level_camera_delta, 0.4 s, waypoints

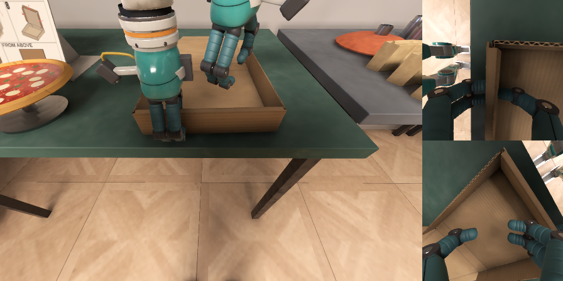R 42 132 283, 7 97 22, -54 22 -81, 45, tips 0 -32 129, 12 31 130, -12 30 130. L -67 207 205, 1 100 -1, -3 1 100, 11, tips 0 15 129, 12 -13 129, -12 -13 129. Base. Head 0 50. Camera 217, 0 77 64, 100 0 0

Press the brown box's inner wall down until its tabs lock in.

R500497484505469494501i500500500m500500500 L500500500500500500489t500488493i500510495m500510496 B500500500
